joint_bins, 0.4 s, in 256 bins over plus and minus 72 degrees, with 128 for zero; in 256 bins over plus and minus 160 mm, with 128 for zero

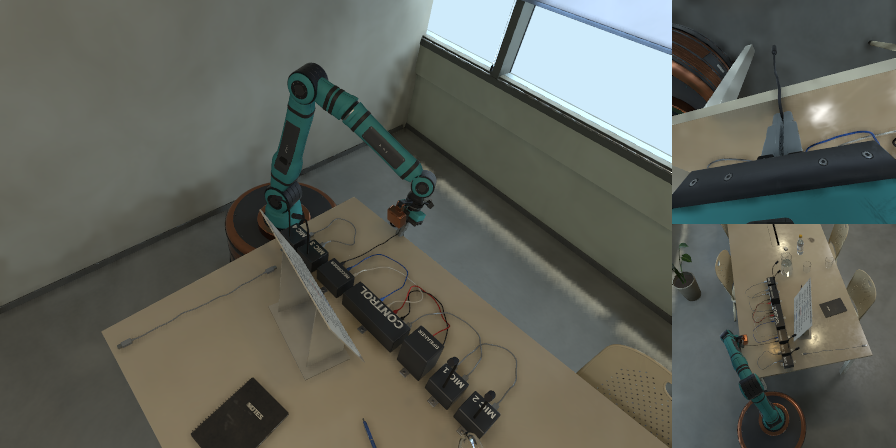R joints -56 7 113 -18 68 120, 444 461 776, 18 -26 -95, 82 57 0, 2. Base. Camera 1540 55 1929, -70 10 -71, 7 100 7

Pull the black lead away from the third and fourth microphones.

135 122 126 126 134 120 1 128 128 128
